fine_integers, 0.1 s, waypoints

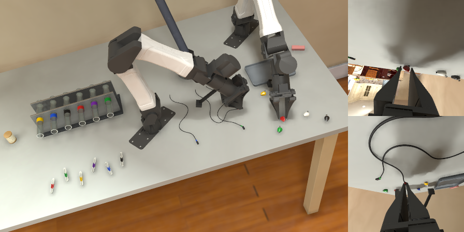R 293 -78 36, 47 44 -77, -70 72 -2, 5. L 433 -21 15, 46 -56 -69, 78 63 0, 23. Camera 829 -808 1126, -50 40 -77, 76 62 -17
29345,-7833,3616,-9377,22903,3159,497,43319,-2134,1499,10233,21469,-4342,2330

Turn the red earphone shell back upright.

29308,-7822,3540,-9186,22999,3114,12,43360,-2166,1346,10268,21396,-4234,1741
